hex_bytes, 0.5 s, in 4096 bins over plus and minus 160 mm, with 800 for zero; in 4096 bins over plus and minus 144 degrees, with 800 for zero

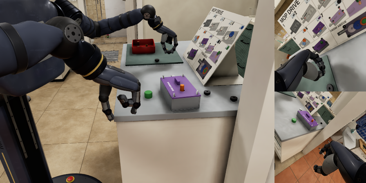R -47 280 449, 0 100 0, 90 0 43, 27, tips 15 17 124, 15 75 125, 6 43 74, -10 41 66, -21 39 59. L 152 337 1131, 0 100 0, -98 0 -20, 15, tips 15 -31 124, 24 -62 126, 7 -61 125, -10 -43 56, -22 -42 51. Base. Camera 1286, -2 45 89, 100 4 0

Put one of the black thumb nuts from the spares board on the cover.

800800800800800800B90800800800800800800800800800800800800800800800D428EC6247FE7FF627FF4800800800800800800800800800800800800800800800800800800
